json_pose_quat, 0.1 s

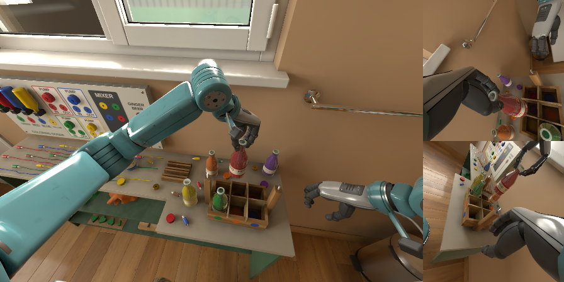R 360 -261 192, 0 0 -100, 62 78 0, 35, tips 15 22 124, 21 72 125, 4 72 125. L 468 -31 309, -1 1 -100, -67 74 1, 18, tips 15 -29 124, 22 -62 126, 4 -62 125. Base. Camera 127 11 640, 72 10 -69, 14 -99 0
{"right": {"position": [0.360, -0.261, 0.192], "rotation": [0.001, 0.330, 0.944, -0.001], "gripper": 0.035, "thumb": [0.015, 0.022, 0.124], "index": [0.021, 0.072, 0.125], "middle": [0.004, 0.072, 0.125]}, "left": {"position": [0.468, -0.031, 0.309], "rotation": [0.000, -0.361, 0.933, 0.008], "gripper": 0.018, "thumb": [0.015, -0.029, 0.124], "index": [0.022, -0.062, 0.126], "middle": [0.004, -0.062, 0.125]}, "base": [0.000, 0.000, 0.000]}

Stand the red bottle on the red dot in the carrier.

{"right": {"rotation": [0.001, 0.330, 0.944, 0.000], "thumb": [0.016, 0.021, 0.124], "index": [0.021, 0.073, 0.126]}, "left": {"position": [0.461, -0.078, 0.288], "rotation": [0.001, -0.361, 0.933, 0.005], "gripper": 0.003, "thumb": [0.017, -0.044, 0.120], "index": [0.021, -0.051, 0.122], "middle": [0.004, -0.057, 0.123]}}
